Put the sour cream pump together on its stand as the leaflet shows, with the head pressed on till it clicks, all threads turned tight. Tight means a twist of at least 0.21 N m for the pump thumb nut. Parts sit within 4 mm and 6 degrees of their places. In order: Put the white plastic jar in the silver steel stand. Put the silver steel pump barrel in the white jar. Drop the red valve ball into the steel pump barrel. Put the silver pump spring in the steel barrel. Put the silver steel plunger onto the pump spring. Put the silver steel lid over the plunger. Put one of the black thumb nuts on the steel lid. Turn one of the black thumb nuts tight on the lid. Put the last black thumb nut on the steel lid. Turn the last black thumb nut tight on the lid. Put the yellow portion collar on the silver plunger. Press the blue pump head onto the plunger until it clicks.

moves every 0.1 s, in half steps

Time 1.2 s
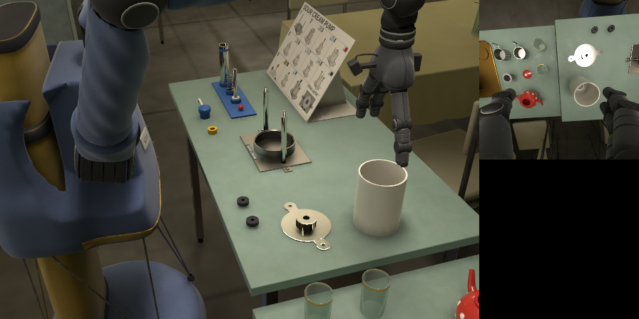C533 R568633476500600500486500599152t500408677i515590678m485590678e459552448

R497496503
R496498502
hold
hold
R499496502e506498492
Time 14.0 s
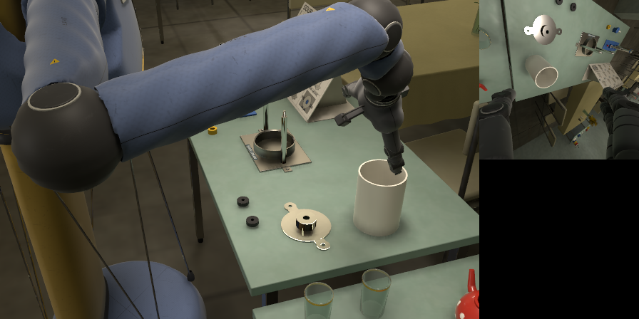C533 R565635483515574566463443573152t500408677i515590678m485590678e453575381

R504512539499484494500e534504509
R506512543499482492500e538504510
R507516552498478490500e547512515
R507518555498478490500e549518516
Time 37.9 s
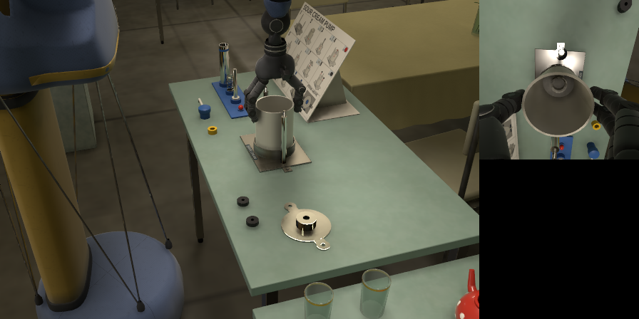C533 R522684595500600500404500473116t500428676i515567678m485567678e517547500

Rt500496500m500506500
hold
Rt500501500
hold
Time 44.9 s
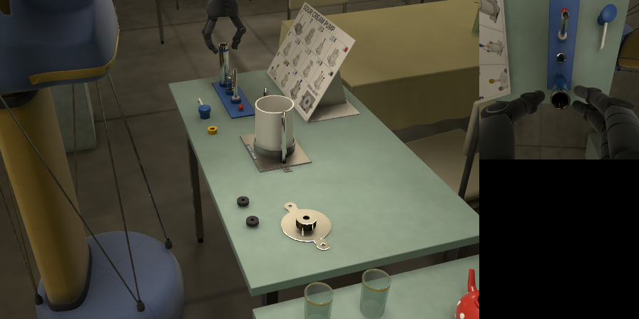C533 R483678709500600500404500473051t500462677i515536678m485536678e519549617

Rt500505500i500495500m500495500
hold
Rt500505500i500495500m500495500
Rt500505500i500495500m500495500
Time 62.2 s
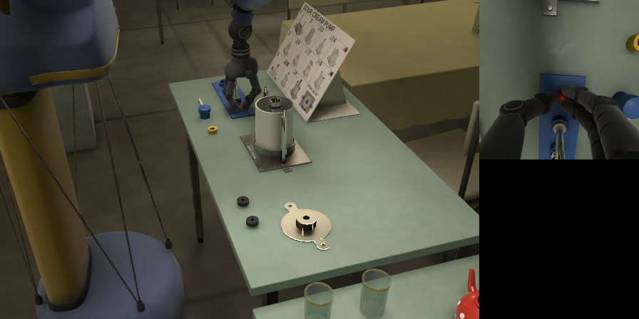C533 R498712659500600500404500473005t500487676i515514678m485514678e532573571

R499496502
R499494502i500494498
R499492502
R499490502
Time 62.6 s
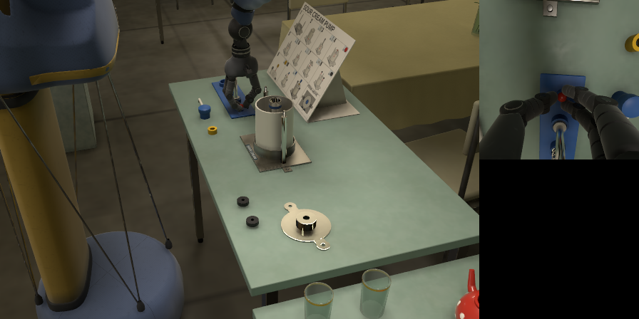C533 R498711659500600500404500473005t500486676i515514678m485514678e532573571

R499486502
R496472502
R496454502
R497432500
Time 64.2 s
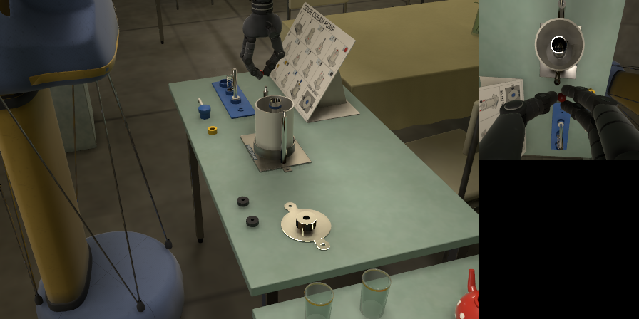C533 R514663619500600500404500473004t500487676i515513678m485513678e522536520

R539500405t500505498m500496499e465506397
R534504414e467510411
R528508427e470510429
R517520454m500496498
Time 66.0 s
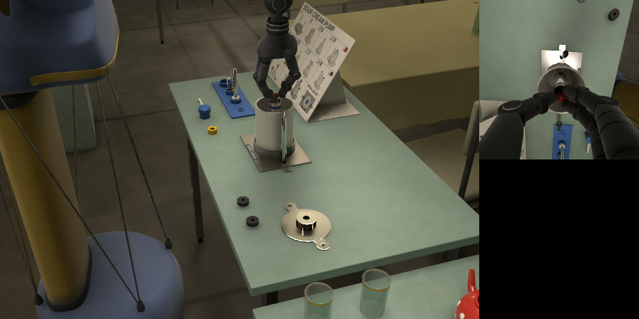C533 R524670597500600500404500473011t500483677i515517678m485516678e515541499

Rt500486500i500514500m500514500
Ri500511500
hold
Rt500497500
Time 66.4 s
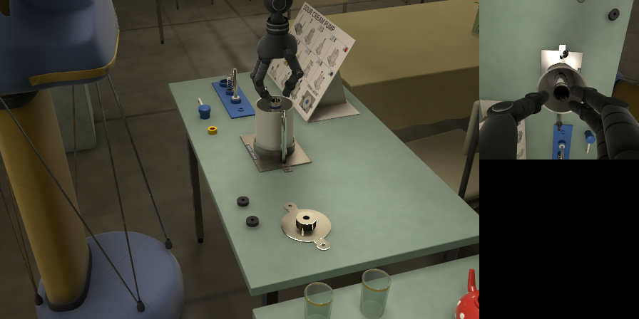C533 R524670597500600500404500473037t500470677i515529678m485529678e515541499

Ri500501500
hold
R497496503
hold
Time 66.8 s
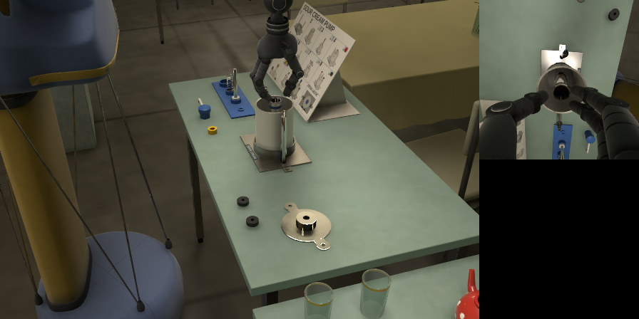C533 R524670597500600500404500473039t500469677i515530678m485530678e515541499

hold
R497494500
R496482502
R496464505
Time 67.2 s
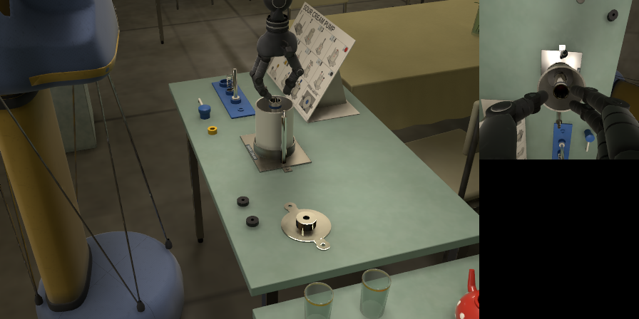C533 R524668597500600500404500473039t500468677i515530678m485530678e515540499

R491462521
R480476550e517488542
R471492577e530490571
R465498593
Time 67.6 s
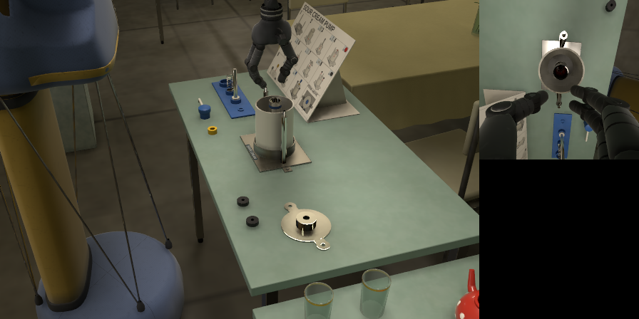C533 R519664609500600500404500473039t500468677i515530678m485530678e518536508

R462498598
R459498598
R459500598e528506595
R460502599e524506600
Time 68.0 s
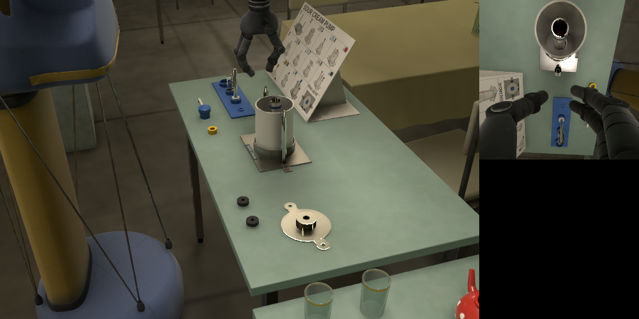C533 R511664630500600500404500473039t500468677i515530678m485530678e525536529

R462506601e521510605
R460512599
R460514599
R462516598
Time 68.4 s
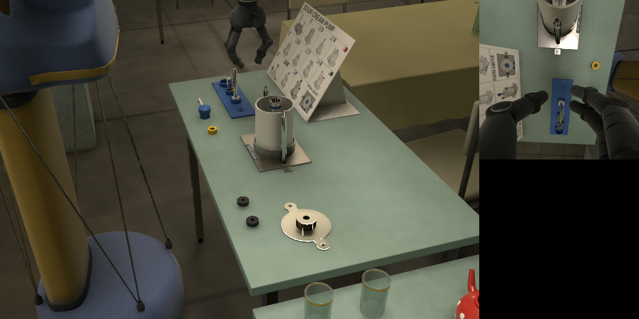C533 R505667648500600499404500473039t500468677i515530678m485530678e529539553

R462516598e505522602
R462518598e500520601
R460516599e496520600
R462518598
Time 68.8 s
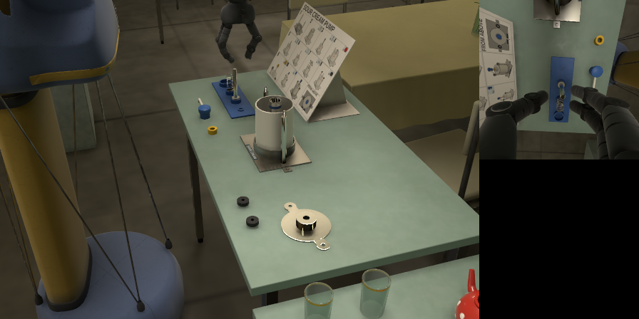C533 R497671669500600499404500473039t500468677i515530678m485530678e529543576

R461524595
R464534589
R472546573
R481560549
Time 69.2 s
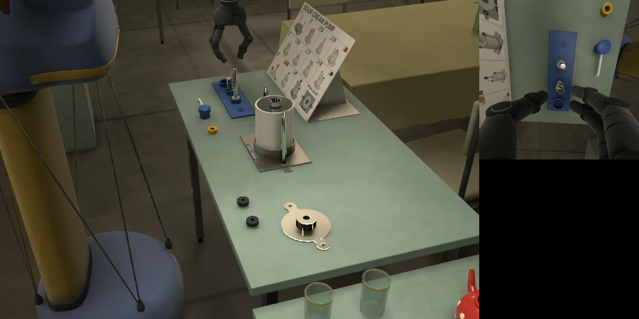C533 R490678688500600499404500473039t500468677i515530678m485530678e527551596

R490560525e496544530
R494550508e497534516
R497534500
R496520499
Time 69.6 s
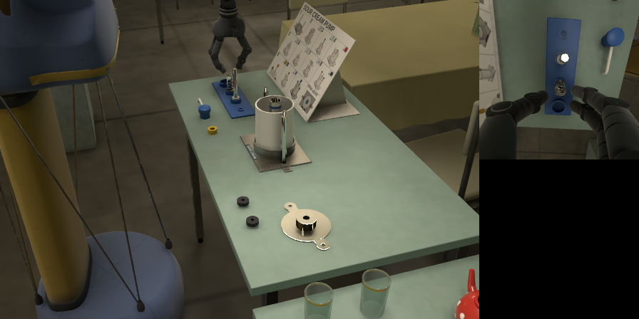C533 R488690691500600500404500473039t500468677i515530678m485530678e526558601

R498508499
hold
R499500502
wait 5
R498498499
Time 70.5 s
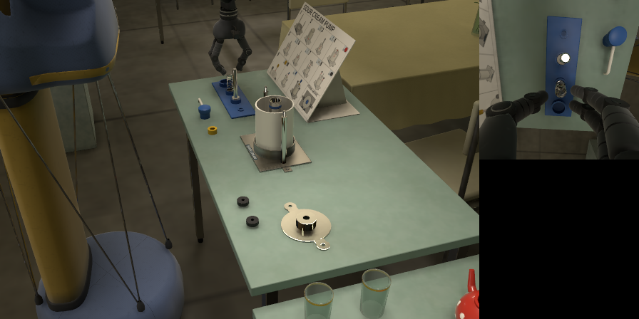C533 R489691691500600500404500473039t500468677i515530678m485530678e526559601

hold
hold
hold
R497518500
R497538500
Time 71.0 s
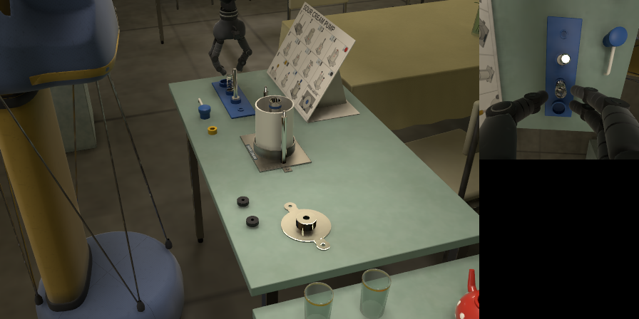C533 R489692691500600500404500473039t500468677i515530678m485530678e526560601

R496540502
R497530503
R499516502
hold
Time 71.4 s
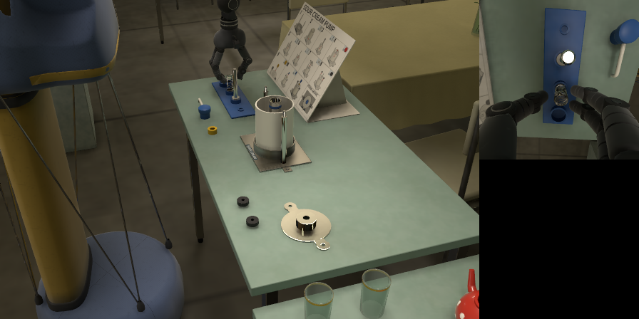C533 R489699691500600500404500473039t500468677i515530678m485530678e526566602

hold
Rt500505500i500496500m500496500
Ri500495500m500495500
Rt500506500i500495500m500495500
Rt500506500i500495500m500495500
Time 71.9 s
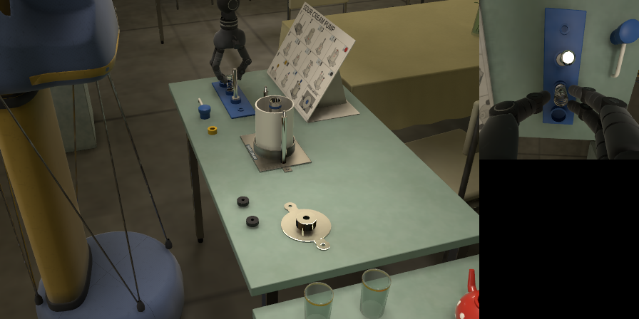C533 R489699691500600500404500473031t500473677i515526678m485526678e526566602

Rt500505500i500495500m500495500
Rt500505500i500495500m500495500
Rt500505500i500495500m500495500
Rt500505500i500495500m500495500
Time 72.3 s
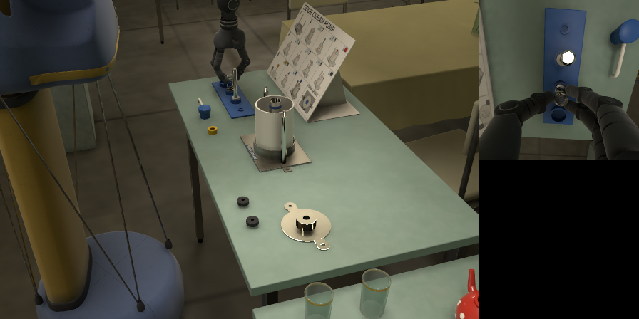C533 R489699691500600500404500473019t500479677i515521678m485521678e526566602

Rt500501500i500495500m500500499
Rt500503499i500498499m500498499
R497500500t500506497i500497498m500495498
Rt500508497i500497498
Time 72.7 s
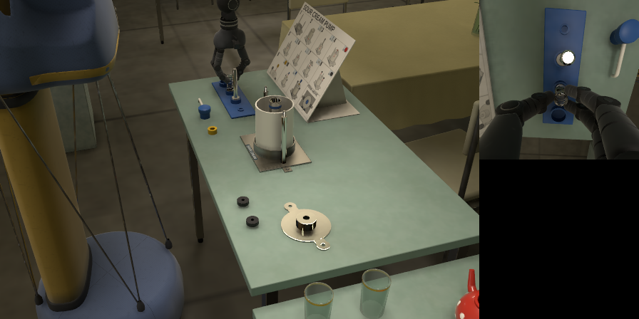C533 R489699691500600500404500473016t500480677i515518678m485520678e526566602

hold
Rt500506498i500496499
hold
hold
R497478500
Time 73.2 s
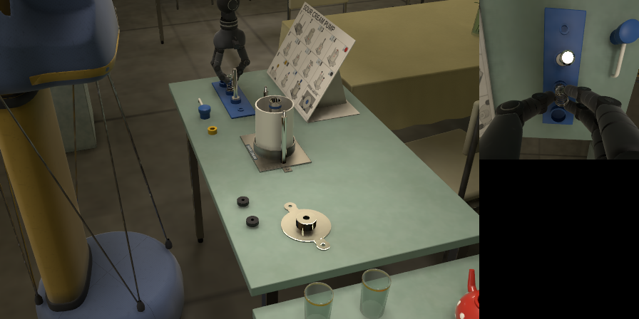C533 R488699691500600500404500473015t500482676i515519678m485520678e526566602

R497454500
R500432500
R501420498e500442487
R502408491
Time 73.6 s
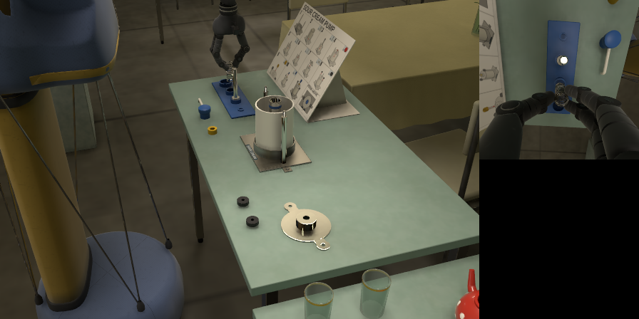C533 R489687691500600500404501473015t500482676i515519678m485520678e526557600

R505400484t500507497i500494498m500494498
R511402468t500508497m500493498
R516410451i500493498e502430440
R524432429497500503500e496412432
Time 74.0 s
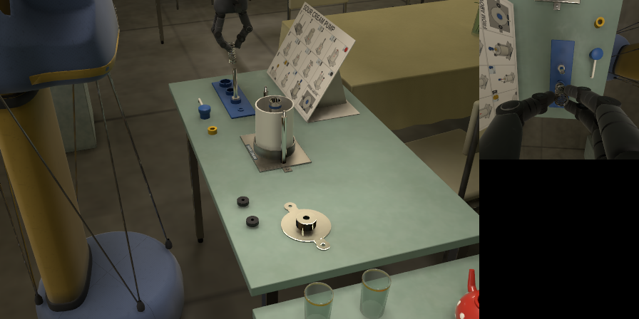C533 R492665682501600501404501473014t500482676i515518678m485520678e527541590

R529452413e496420417
R533468406m500493498e502454399
R535476403t500507498i500495498m500494498e505478393
R535480403t500508497i500494498m500493498e502486393
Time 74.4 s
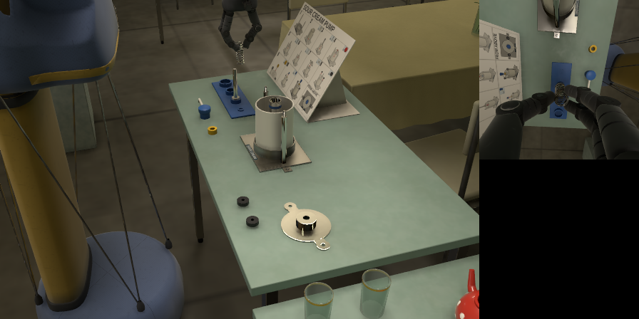C533 R499658661500600500404500473015t500482676i515518678m485519678e527529569

R534478404t500507497i500495498m500494498e496484394
R534478404t500506498i500496499m500495499e492484393
R534478404e487486392
R534480404i500496498e483490391
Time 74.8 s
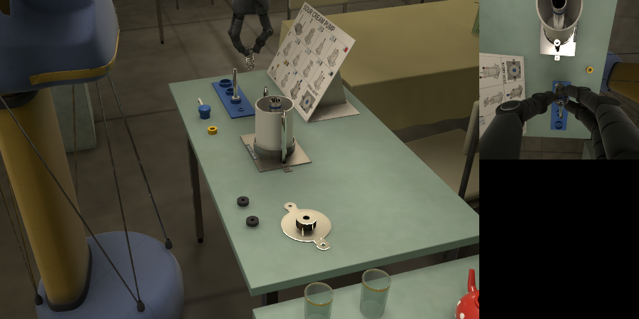C533 R507654640499600500404499473015t500482676i515518678m485520678e525525546

R534480404e479490390
R535484403e475494395
R534486404499500502500e471496396
R534490404e468502397
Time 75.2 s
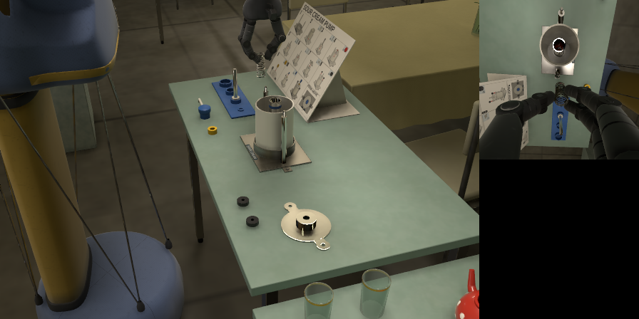C533 R515651619499600500404499473015t500482676i515518678m485520678e519523522

R533496406e467506404
R528500415e469508415
R525500428
R520506447
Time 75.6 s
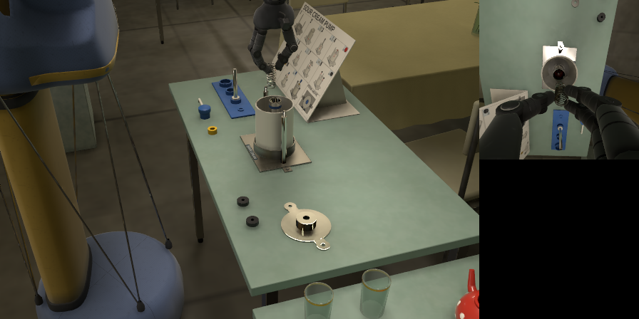C533 R521652602498600500404498473015t500482676i515518678m485520678e512524503

R512512466
R505512481
R502504491
hold
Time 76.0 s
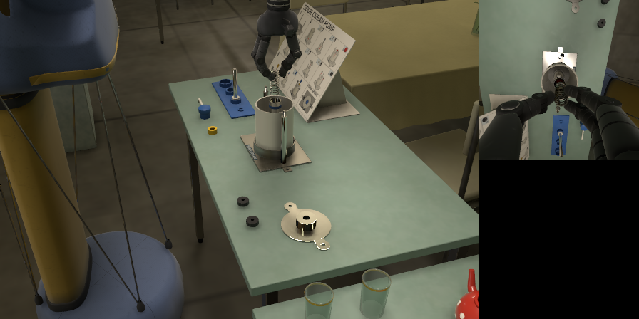C533 R523654596498600500404498473015t500482676i515518678m485520678e511526498

R497498500
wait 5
R497496503
hold
R497496503
